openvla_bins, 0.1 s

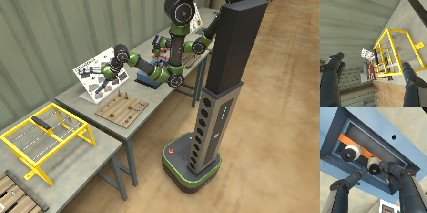R -27 -387 1698, 0 76 64, 14 64 -76, 25, tips 0 -22 146, 12 21 147, -12 21 146. L -375 -130 1014, -91 41 6, 32 63 71, 126, tips 0 75 145, 12 -74 147, -12 -74 147. Base. Camera 1846, 1 -73 -68

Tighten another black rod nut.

128 128 128 128 128 128 47 128 130 128 128 126 128 128 127 128 128 128 128 128 128 128 255 128 128 128 128 128 128 128 128 128 128 128 128
